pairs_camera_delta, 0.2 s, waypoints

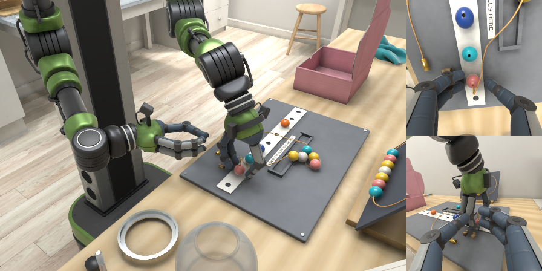R -7 9 735, 99 9 -13, -16 58 -80, 15, tips 0 -17 146, 12 15 146, -12 15 147. L 84 71 750, 0 81 59, 66 44 -61, 34, tips 0 26 145, 12 -25 147, -12 -25 147. Base. Camera 523, 0 -81 -59

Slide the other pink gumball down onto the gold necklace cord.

R: position x=+0 y=+0 z=+0 grip=+1 thumb thumb_x=+0 thumb_y=+0 thumb_z=-1 index index_x=+0 index_y=+0 index_z=+0 middle middle_x=+0 middle_y=+0 middle_z=+0 | L: position x=+0 y=+0 z=+0 rotation rx=-0.1 ry=-0.1 rz=+0.0 grip=-5 thumb thumb_x=+0 thumb_y=-4 thumb_z=+0 index index_x=+0 index_y=+4 index_z=+0 middle middle_x=+0 middle_y=+4 middle_z=+0 | base forward=+0 left=+0 turn_left=+0.0
